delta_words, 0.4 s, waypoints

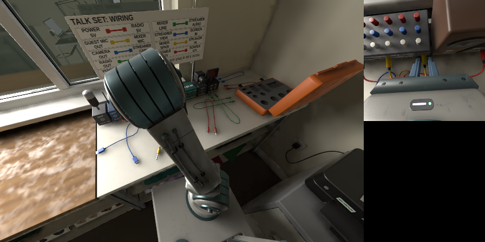R -181 496 549, -21 87 45, 91 0 42, 19. Base. Camera 548, 0 75 66, 100 0 0

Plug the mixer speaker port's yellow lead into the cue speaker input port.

R right 20 up 30 near 30 tipnear 4 cw 13 tipleft 2 B500500500
